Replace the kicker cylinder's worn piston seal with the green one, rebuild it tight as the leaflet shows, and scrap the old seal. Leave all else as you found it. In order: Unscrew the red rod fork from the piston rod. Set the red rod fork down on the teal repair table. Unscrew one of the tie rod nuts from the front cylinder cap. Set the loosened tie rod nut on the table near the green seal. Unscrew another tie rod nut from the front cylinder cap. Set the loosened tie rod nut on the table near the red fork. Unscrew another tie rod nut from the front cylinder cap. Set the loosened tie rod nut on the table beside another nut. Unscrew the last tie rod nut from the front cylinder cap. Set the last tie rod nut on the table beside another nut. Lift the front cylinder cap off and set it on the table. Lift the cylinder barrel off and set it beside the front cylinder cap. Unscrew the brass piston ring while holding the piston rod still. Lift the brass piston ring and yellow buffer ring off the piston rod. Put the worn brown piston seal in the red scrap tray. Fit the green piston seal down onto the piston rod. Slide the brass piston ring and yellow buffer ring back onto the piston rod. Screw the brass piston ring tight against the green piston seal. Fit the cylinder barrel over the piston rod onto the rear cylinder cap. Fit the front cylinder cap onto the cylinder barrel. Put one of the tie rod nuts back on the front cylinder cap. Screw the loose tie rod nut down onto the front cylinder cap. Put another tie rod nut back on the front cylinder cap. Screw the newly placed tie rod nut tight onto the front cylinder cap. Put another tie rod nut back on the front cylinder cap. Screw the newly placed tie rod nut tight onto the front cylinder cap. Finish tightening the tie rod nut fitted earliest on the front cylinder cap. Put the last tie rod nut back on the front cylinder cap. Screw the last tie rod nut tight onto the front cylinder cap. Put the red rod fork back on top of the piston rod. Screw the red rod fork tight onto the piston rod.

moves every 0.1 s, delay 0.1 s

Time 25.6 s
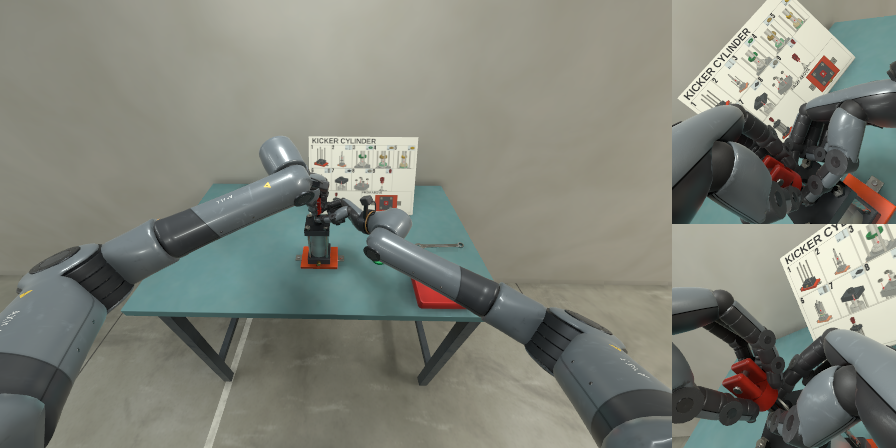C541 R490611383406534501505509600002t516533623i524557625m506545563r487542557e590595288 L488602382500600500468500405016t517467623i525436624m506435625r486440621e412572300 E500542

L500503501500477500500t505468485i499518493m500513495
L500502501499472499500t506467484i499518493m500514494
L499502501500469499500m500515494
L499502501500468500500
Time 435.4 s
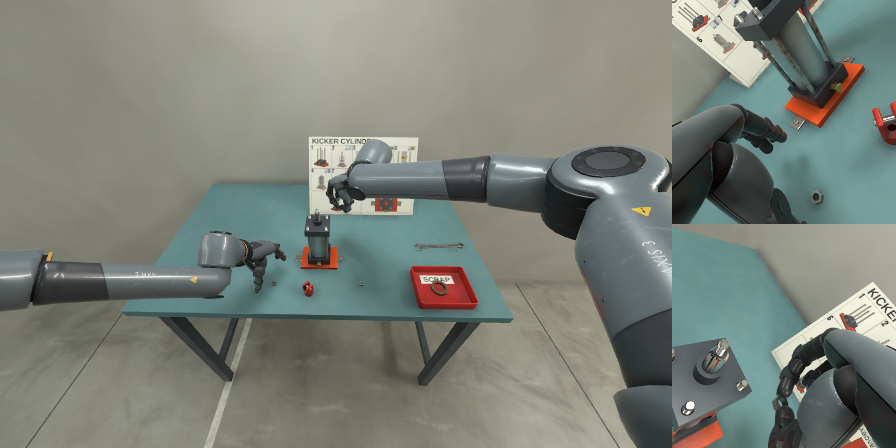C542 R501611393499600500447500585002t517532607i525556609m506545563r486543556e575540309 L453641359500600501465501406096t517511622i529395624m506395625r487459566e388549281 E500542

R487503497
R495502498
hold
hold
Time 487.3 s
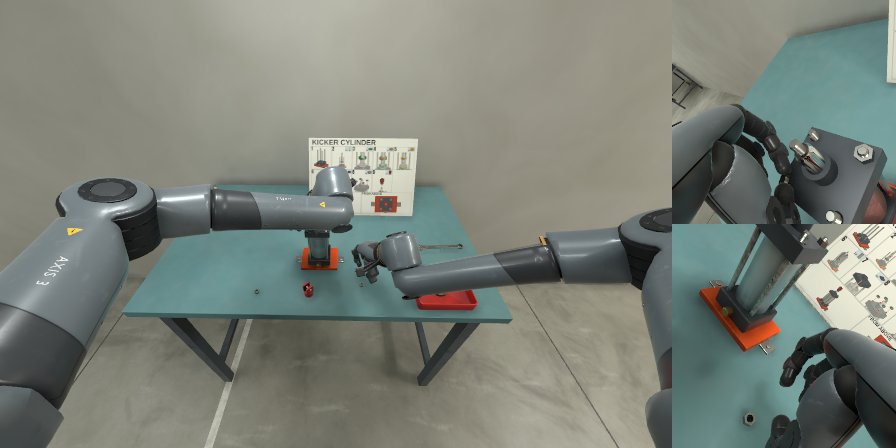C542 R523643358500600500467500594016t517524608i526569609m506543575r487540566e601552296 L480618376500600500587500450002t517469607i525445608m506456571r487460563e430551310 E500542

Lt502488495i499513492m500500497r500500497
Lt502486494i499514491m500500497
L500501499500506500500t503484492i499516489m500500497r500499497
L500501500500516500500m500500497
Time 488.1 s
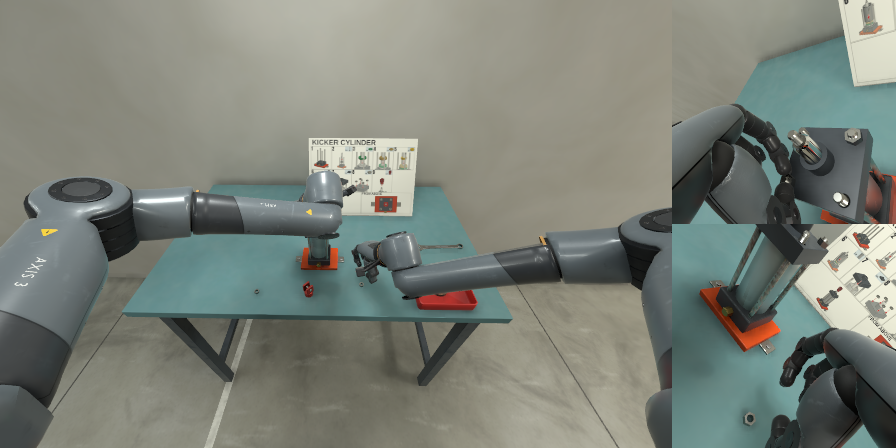C542 R523643358500600500467500594016t517524608i526569609m506543575r487540566e602552296 L480618376500600500564500423002t518469607i525445609m506456564r487458557e420548307 E500542

L501501500499527500500
L501501500500527500500
L501501499500521500500
L501501499500510500500e492497496
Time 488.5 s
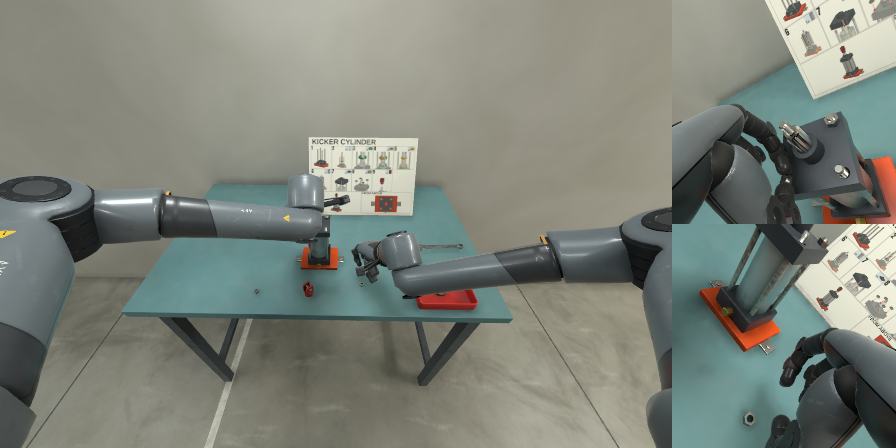C542 R523642358500600500467500594016t517524608i526569609m506543575r487540566e602552296 L480617377500600500531500405002t518469607i525445609m506456564r487458556e413547303 E500542

L501501499500503500500
hold
hold
R500506499500502500500
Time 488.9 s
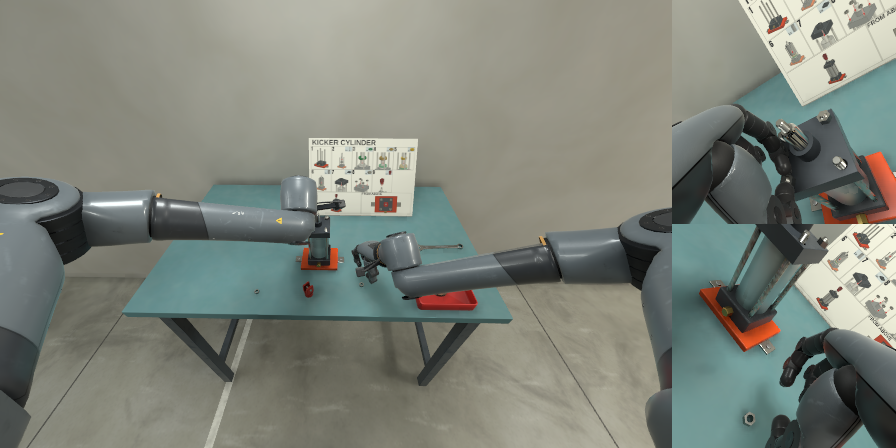C542 R523643358500600500467500594016t517524608i526569609m506543575r487540566e601552296 L480618377500600500526500404002t518469607i525445609m506456564r487458556e412547303 E500542

R499514499500503500500
R499522499501504500500
R499527499501505501500 Lt501485493i499516488m500499499r500499500
R500526499500504501500
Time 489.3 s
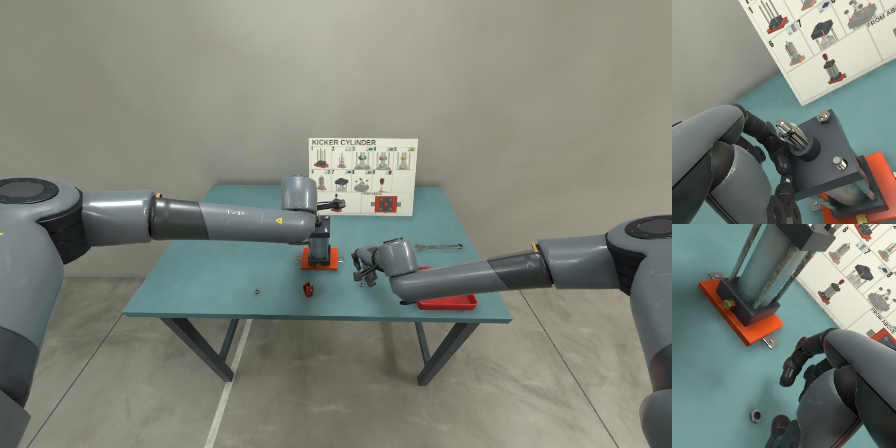C542 R522650358500600500472500596016t517524608i526569609m506543575r487540566e600559297 L480618377500600500526500404002t518469607i525445609m506456564r486458556e412547303 E500542

R500521499500503500500
R500515500e495509502
R500511500
hold
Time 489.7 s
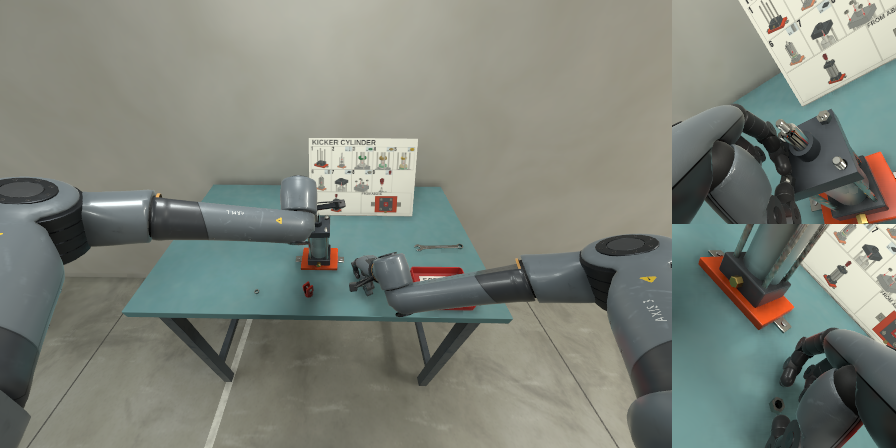C542 R522658358500600500475500597016t517524608i526569609m506543575r487540566e598564298 L480618377500600500526500404002t518469607i525445609m506455563r486457556e412547303 E500542

R500502499
hold
hold
R500501500
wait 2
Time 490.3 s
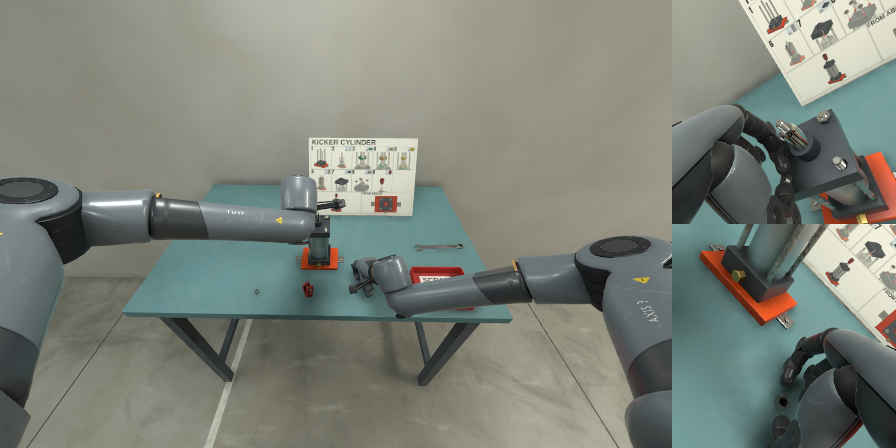C542 R522659358500600500475500597016t517524608i526569609m506543575r487540566e598565298 L480618377500600500526500404002t518469607i525445609m506455563r486457556e412547303 E500542

R501500501
R501500502
R501501502
R500501501
hold
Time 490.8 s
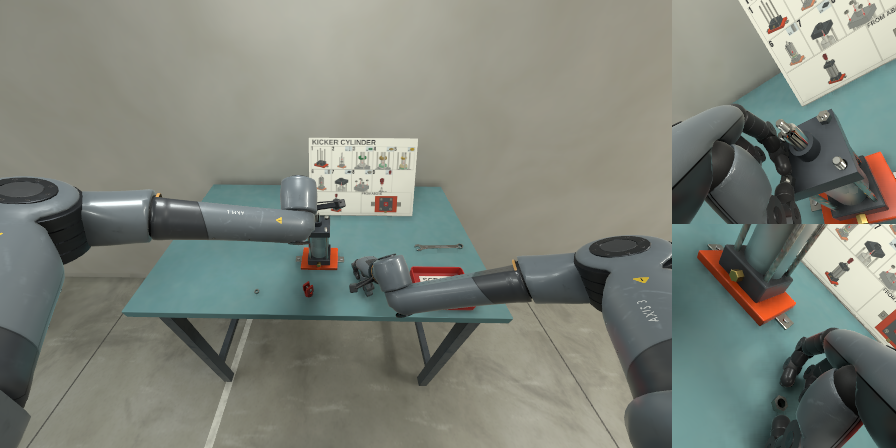C542 R522659359500600500475500597016t517524607i526568609m506543575r487540566e598565298 L480618377500600500526500404002t518469607i525445609m506455563r486457556e412547303 E500542

R500501500
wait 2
Rt500505500i499495500
Lt501485494i499517487
hold
Ri499495500
Rt500501500
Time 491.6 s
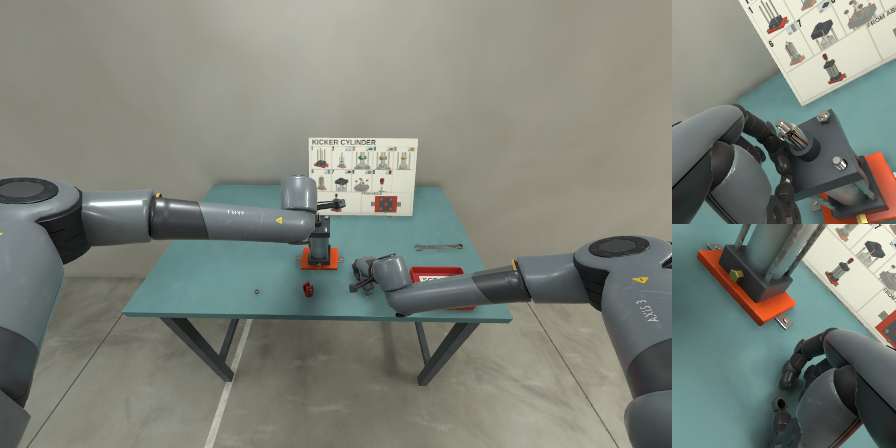C542 R522659359500600500475500597009t517528607i525563609m506543575r487540566e597565298 L480617377500600500526500404002t518468607i525445609m506455563r486457556e412547303 E500542

Rt500502500i499496500
Rt500503500i499496500
Rt500503500i500496500
Rt500503500i500496500
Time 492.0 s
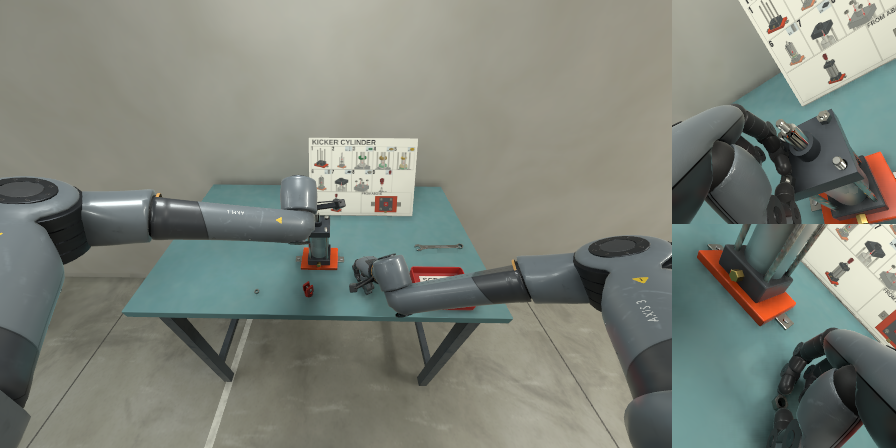C542 R522659359500600500475500597004t517531607i525558608m506543575r487540566e597565298 L480617377500600500526500404002t518468607i525445609m506455563r486457556e412547303 E500542

Rt500499500i500500501
Rt501502499i500498499m500500499
Rt501505498i500496497m500500497r500500497
Rt501507497i499494496
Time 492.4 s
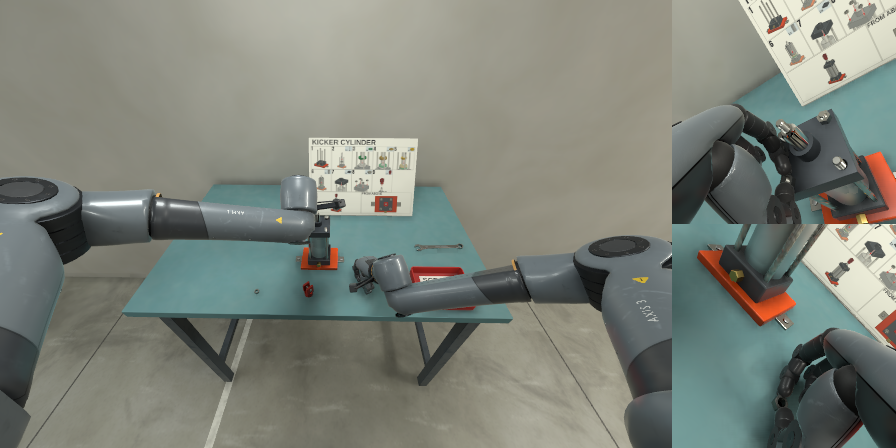C542 R522659359500600500475500597002t517532607i525556608m506544574r487540566e597565298 L480617377500600500526500404002t518468607i525445609m506455563r486457556e412547303 E500542

Rt501506498m500500497r500500497
Rt501507498i499493497m500500497r500500497
Rm500500497r500500497
Rm500500497r500500497
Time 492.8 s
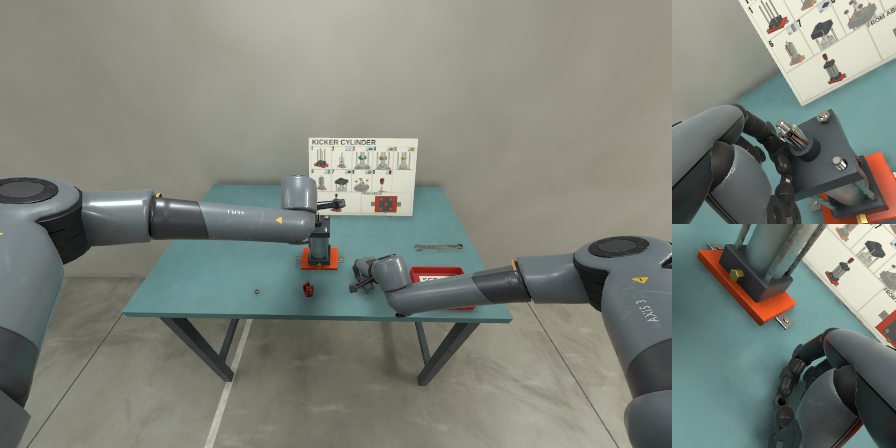C542 R522659359500600500475500597001t517532607i525556608m506544570r487540561e597565298 L480617377500600500526500404002t518468607i525445609m506455563r486457556e412547303 E500542

Rm500500497r500500497
hold
Rm500500497r500501498 Lt500493497i499509494
Lt501500500i500501500
R500496500 L500500499t500501500i500499500
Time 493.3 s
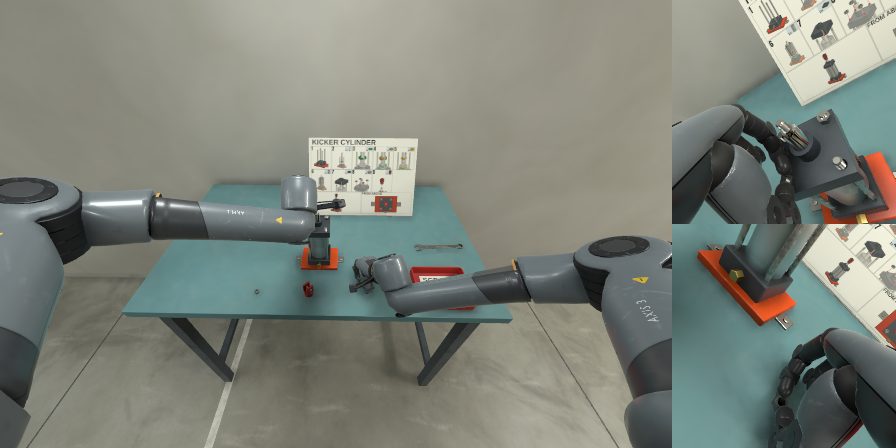C542 R522659359500600500475500597001t517532607i525556609m506544566r487541558e597565298 L480617377500600500526500404002t518469607i525445609m506455563r486457556e412547303 E500542

R500488499m500501498r500501499 Lt500502500i500498500
R500475500 L500496499t500503500i500498500
R500462501500501500500e507474499 L500489499t500504500i500497500
R498451502500506500500e505468500 L492483496t499508501i501489499m500501504r500501504
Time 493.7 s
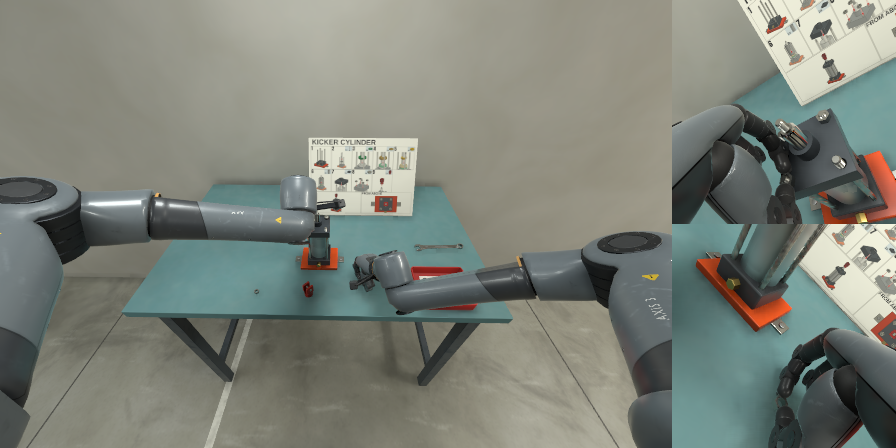C542 R522652359499600500475499597002t517532607i525556609m506545564r487542557e600558297 L480616376500600500526500403005t518471607i525443610m506455563r486457556e412546303 E500542

R495444504500513500500e500468503 L478484491t499507500i501488499m500502507r500503506
R492445506500520499500 L463492485500503500500t500503500i501491500m500501508r500503507
R489451508499526499500 L452501478500507500500i500497500m500500507r500501506e458490466
R488463508499529499500 L450515474499514500500t500499500m500500505r500500504
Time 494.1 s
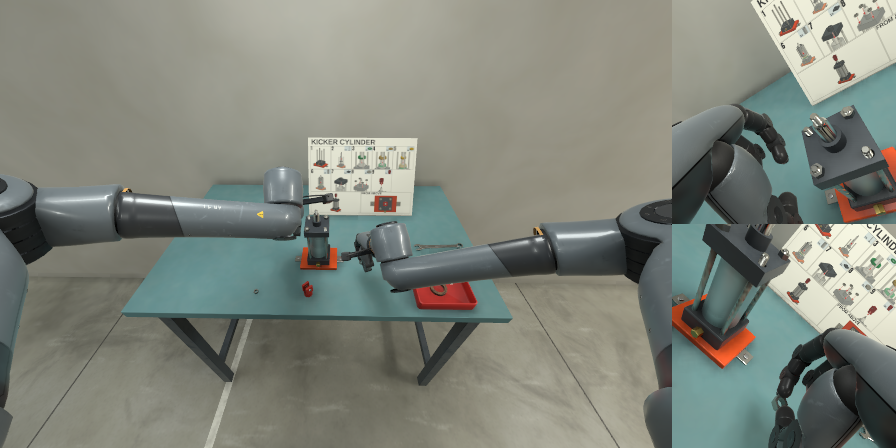C542 R520629361499600501498499600002t517532607i525556609m506545564r487542557e597547300 L468611372500600501523501403017t517477608i526431609m506457570r487460563e398541293 E500542

R488470510500530499500 L454527472499521499500m500500503r500500503
R489476511500530500500e468493517 L459536471499526499500
R489480511499530500500e466494516 L464539472500528500500
R486483511499530499500e461498516 L470541474500526500500
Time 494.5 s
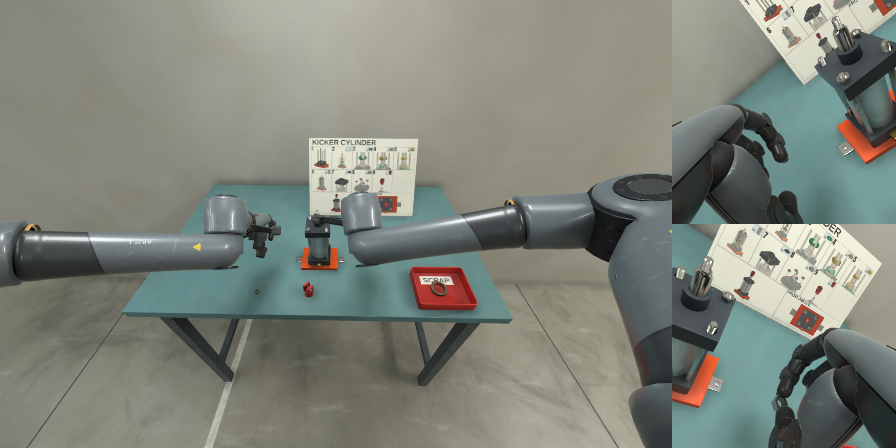C542 R516617365499600501541500591002t517532607i525556609m506545564r487542557e585545306 L450624360500600500491500400016t517476608i526431609m506456574r487460566e384543275 E500542

R482486513500530499500e457502515 L478540480499520500500
R476489516500527499500 L485533488499512499500
R469496518500522500500 L493526495500506499500
R468499516500515500500 L498517498500502500500
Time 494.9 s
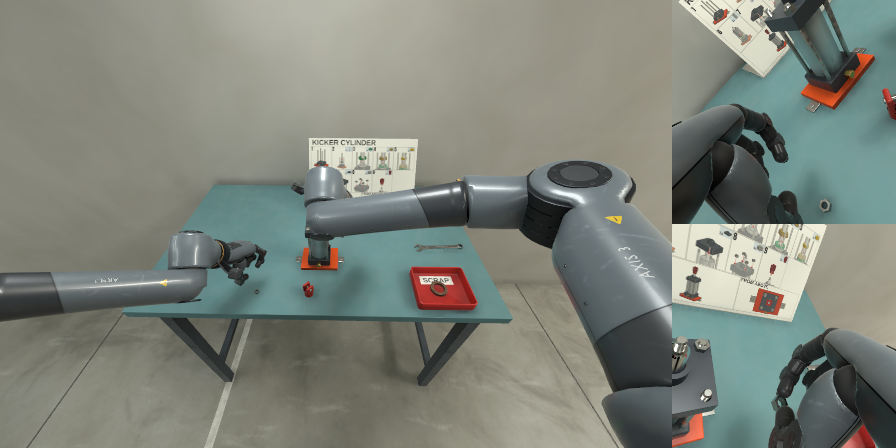C542 R507612371499600500574501567002t517532607i525556609m506545564r487542557e564547312 L441639353500600500466500406016t517476608i526431609m506456574r487460567e381547271 E500542

R475502511500507500500 L500507500
R486502506501502500500 Lm500500501
R495501502
R500500500
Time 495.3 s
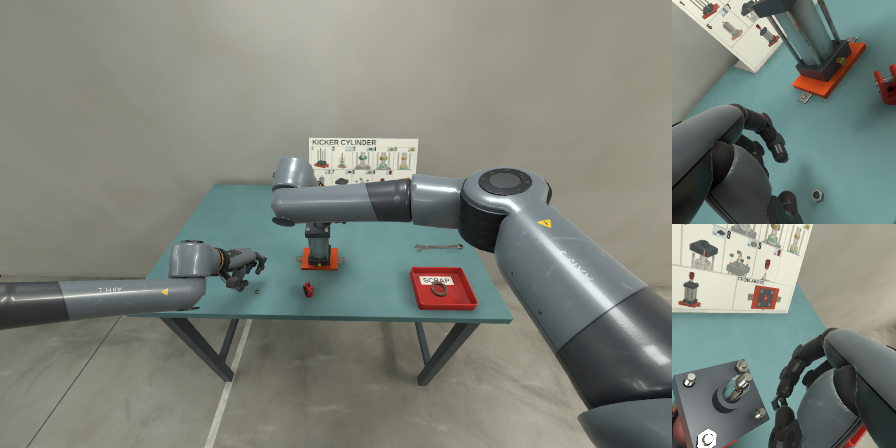C542 R498612375500600500581500559002t517532607i525556609m506545564r487542557e554549312 L441642353500600500465500406016t517476608i526431609m506457575r487460567e382548271 E500542

hold
hold
R498504500
R497508500
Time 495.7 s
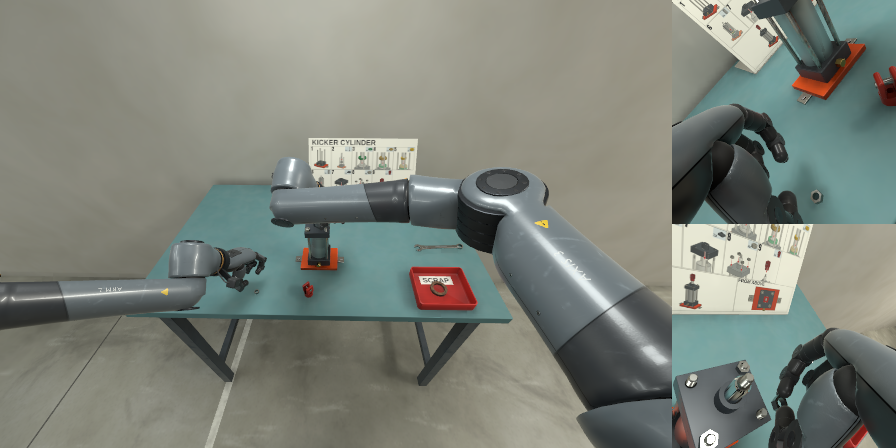C542 R497613375499600501581500559002t517532607i525556609m506545564r487542557e554549312 L441642353500600500465500406016t517476608i526431609m506456575r487460567e382548271 E500542

R497509499
R498508499500500499500
R499506500
R500504500
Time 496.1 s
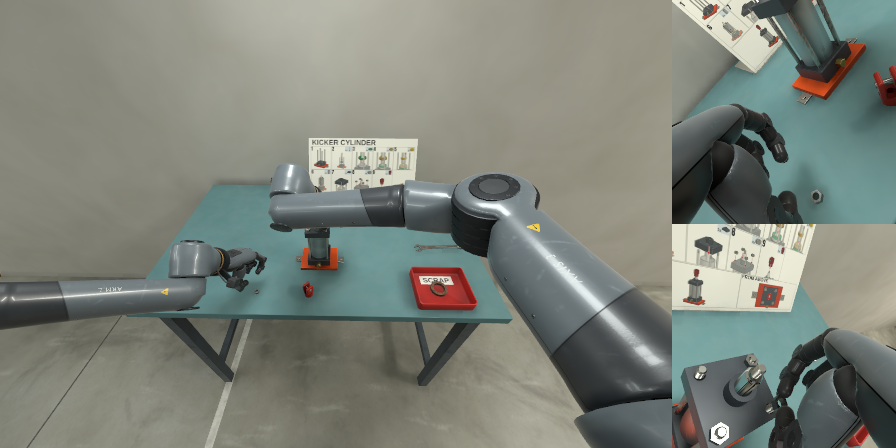C542 R496616375500600500581500559002t517532607i525556609m506545564r487542557e552551312 L441642353500600500465500406016t517476608i526431609m506456575r487460567e382548271 E500542

R500502500
hold
hold
R500501500
R500503500
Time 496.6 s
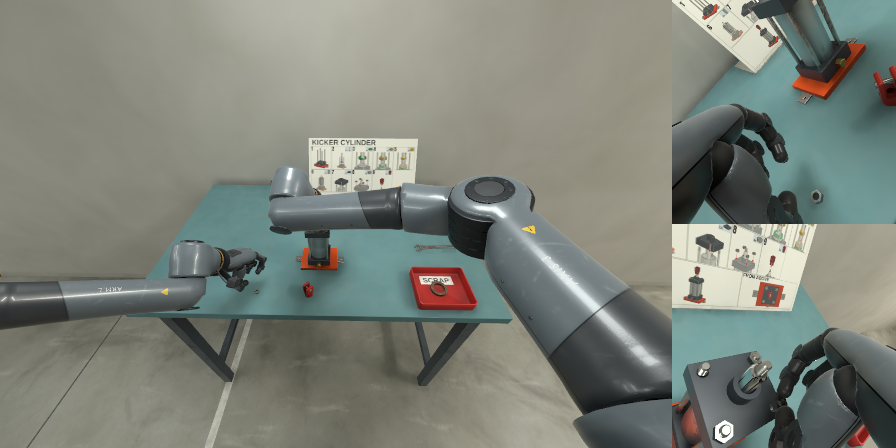C542 R496617375500600500581500559002t517532607i525556609m506545564r487542557e552552312 L441642353500600500465500406016t517476608i526431609m506456575r487460567e382548271 E500542

R500504500
R501503500
hold
hold
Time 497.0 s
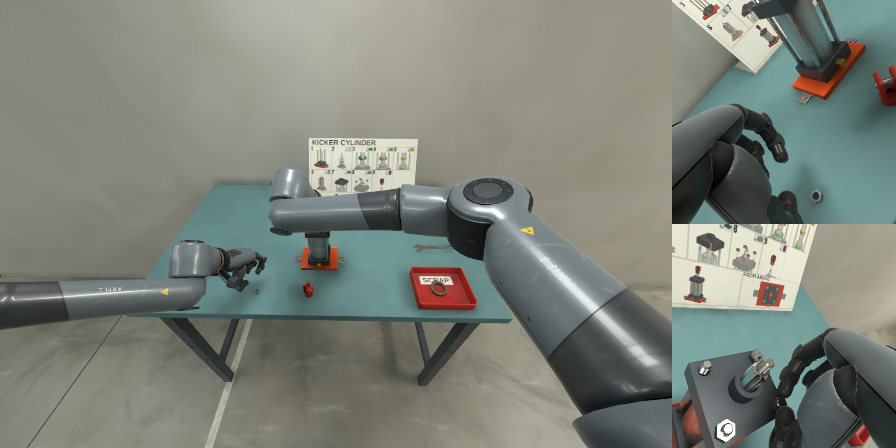C542 R496618376500600501581499559002t517532607i525556609m506545564r487542557e552552312 L441642353500600500465500406016t517476608i526431609m506456575r487460567e382548271 E500542

R501502500t501504499i500496498
Rt500500501i500499500
R501501500t500499500i500501500
Rt500498500i500502500e498496501
R500501499t500497500i500503500
R499500500t500497500i500503500
R499500500t501494501i501508500m500499504r500499504
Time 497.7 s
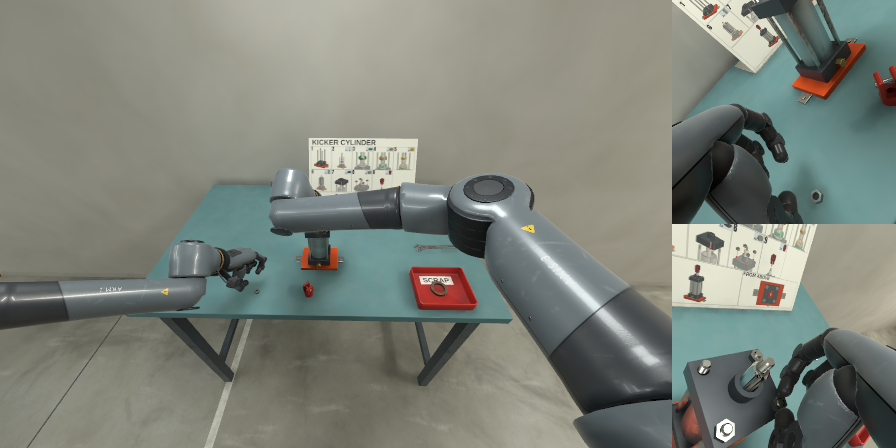C542 R496618375500600500581499559006t516530607i525558609m506545564r487542557e551551312 L441642353500600500465500406016t517476608i526431609m506456575r487460567e382548271 E500542

Rt501497500m500499507r500498506
Rm500499507r500498506
Rt500501500i500502500m500500506r500499505
R499500500m500500504r500500504
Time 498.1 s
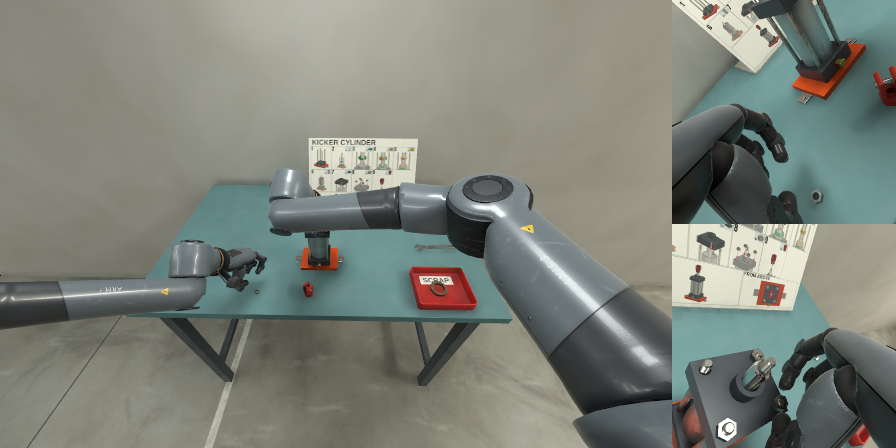C542 R496618375500600500581500559012t517526607i526565609m506543571r487540563e551551312 L441642353500600500465500406016t517476608i526431609m506456575r487460567e382548271 E500542

R497500504m500500503
R495501507
R496503506
R498505502
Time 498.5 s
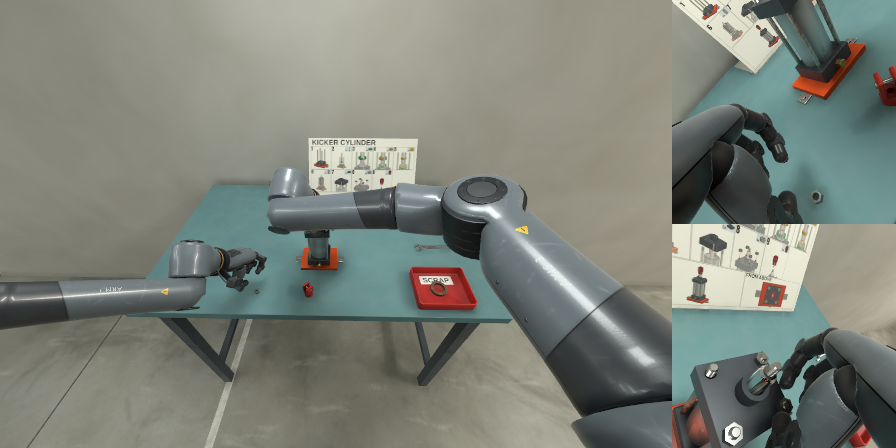C542 R494619377500600500581500559012t517527608i526566609m506543574r487540566e548552312 L441642353500600500465500406016t517476608i526431609m506456575r487460567e382548271 E500542

hold
hold
hold
Ri500501501
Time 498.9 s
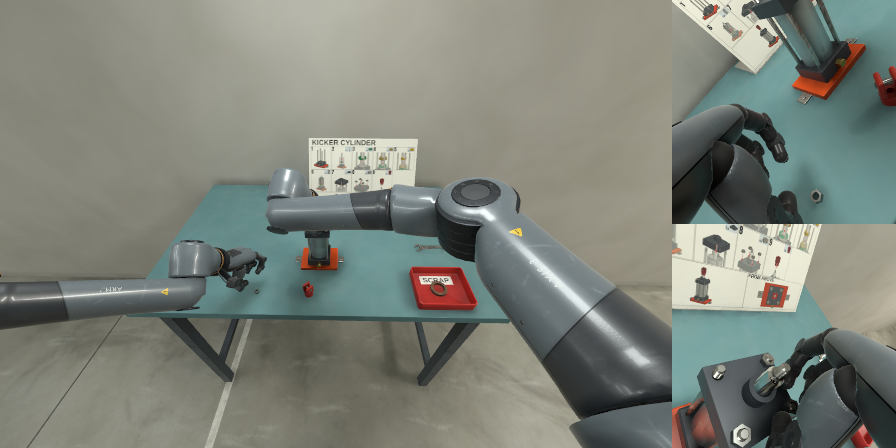C542 R494619378500600501581499559011t517527607i526566608m506543574r487540566e548552312 L441642353500600500465500406016t517476608i526431609m506456575r487460567e382548271 E500542

R499502499
R494499495
R491497491
R498497487
R509498485
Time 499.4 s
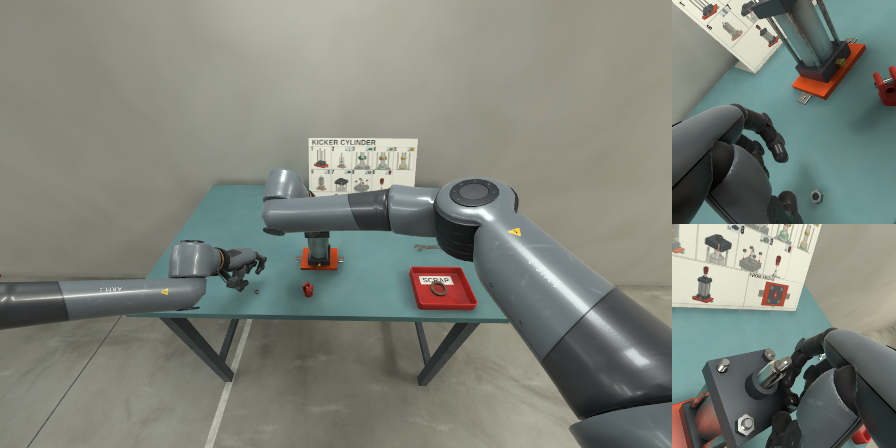C542 R492618375500600501581500559012t517527608i526567609m506543574r487540566e548552312 L441642353500600500465500406016t517476608i526431609m506456575r487460567e382548271 E500542

R516500488i500498499
R517499493
R514498505
R509499516
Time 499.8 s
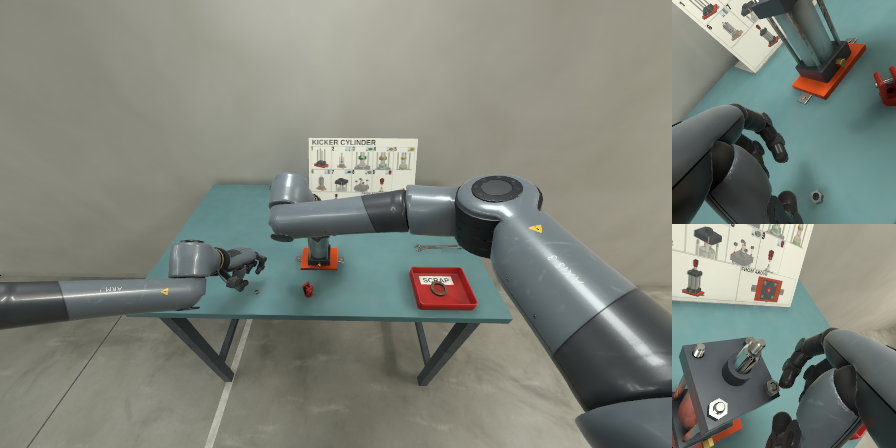C541 R498618372500600501581500559012t517527608i526566609m506543574r487540566e555551313 L441642353500600500465500406016t517476608i526431609m506456575r487460567e381548271 E500542

R499500519
R489500516
R484499511
R481500508t507500500
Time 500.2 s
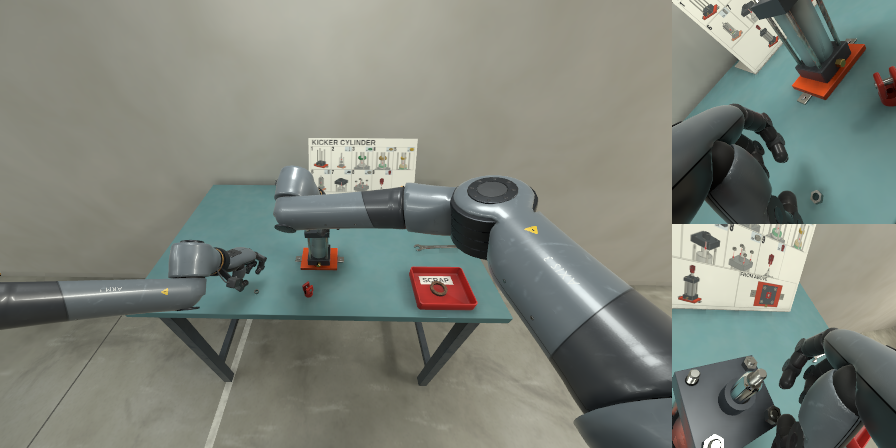C541 R497618378501600500581500559012t510527607i526566609m506543574r487540566e549553313 L440642353500600500465500406016t517476608i526431609m506456575r487460567e381548272 E500542

R479501499t509501500e485497498 L497502502
R486503488t506501499
R500501482t501500500
R514499482 L503498498
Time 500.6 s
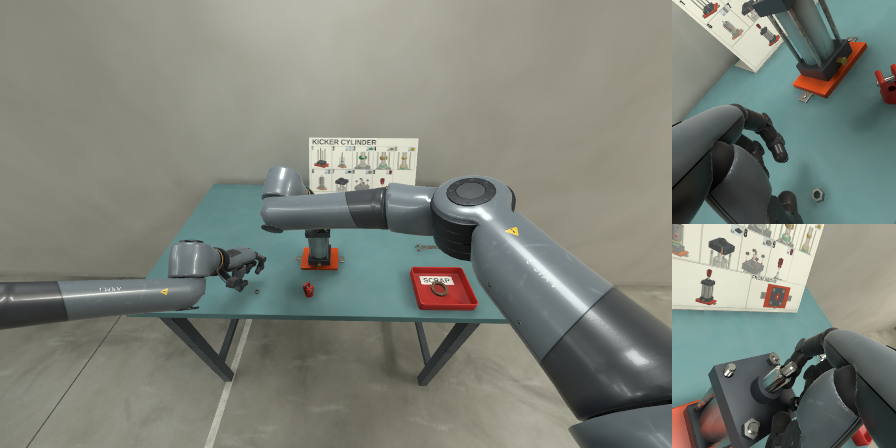C542 R492618375501600500581499559012t518527607i526566609m506543574r487540566e549551311 L441642352500600500465500406016t517476608i526431609m506456575r487460567e383548270 E500542

R519499487t499500500
R519500491 L503499499
R514498505
R508499516
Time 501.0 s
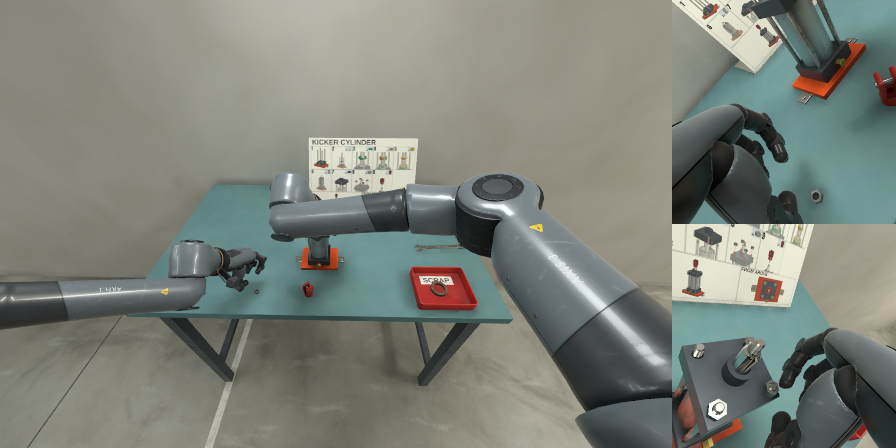C541 R498618372500600501581500559012t518527607i526566609m506543574r487540566e555551313 L441642353500600500465500406016t517476608i526431609m506456575r487460567e381548271 E500542

R498500519 L498501501
R489500516 L499500500
R484499511
R481500508
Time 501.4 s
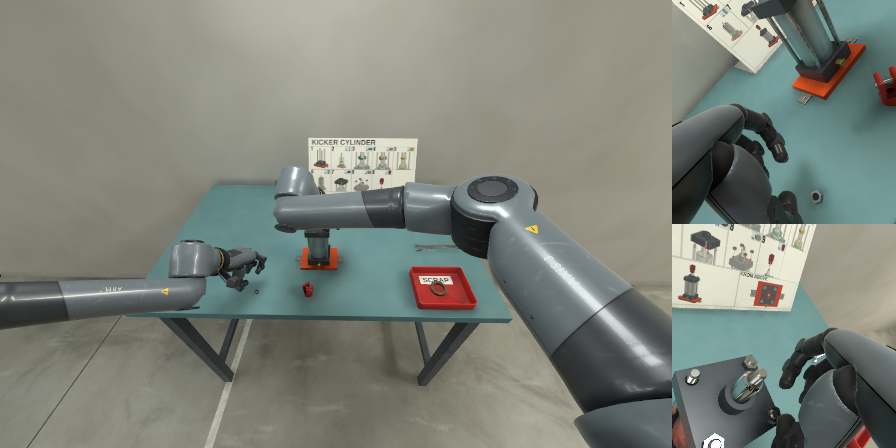C541 R497618378501600500581500559012t510527607i526566609m506543574r487540566e549552313 L441642353500600500465500406016t517476608i526431609m506456575r487460567e381548272 E500542

R482501500t508500500 L497502503
R487503487t504500500
R501501481t501500500e511494501
R514499482t499500500e520492502 L503498498
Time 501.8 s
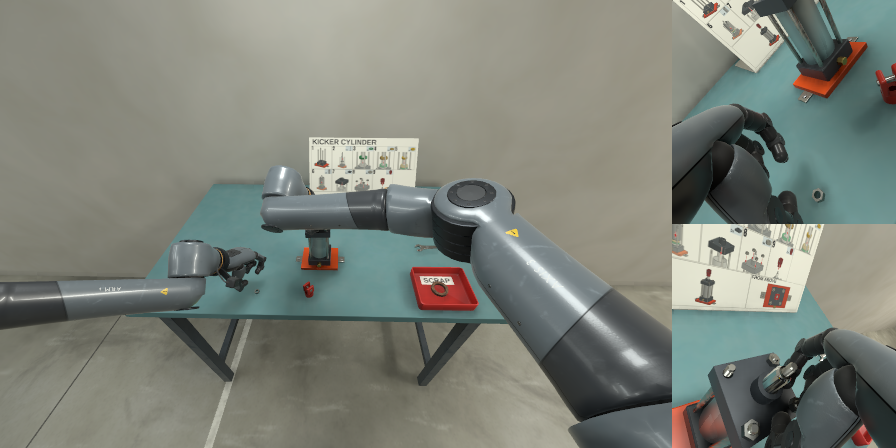C542 R492618375500600500581500559012t519526608i526566609m506543574r487540566e549552311 L441642352500600500465500406016t517476608i526431609m506456575r487460567e382548270 E500542

R518499488e522497501
R515500493e519499500
R512499506
R509499516
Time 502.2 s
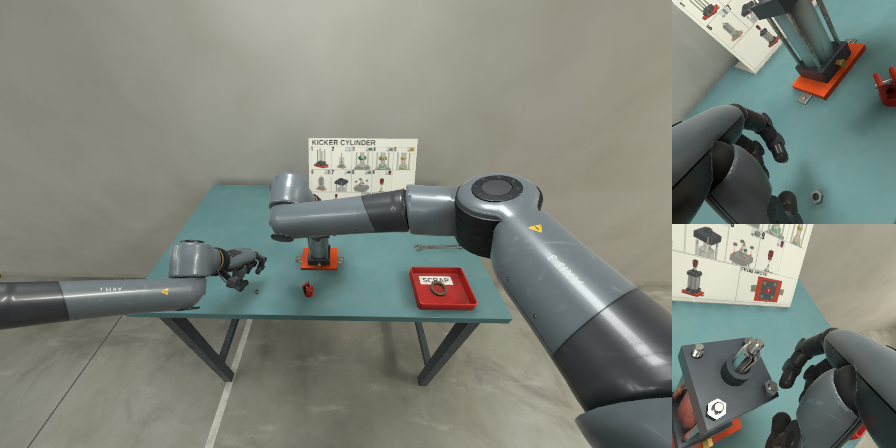C542 R498618372500600501581500559012t517526608i526566609m506543574r487540566e555551312 L441642353500600500465500406016t517476608i526431609m506456575r487460567e381548271 E500542

R500499518
R490500515
R484499511
R481500508t506500500
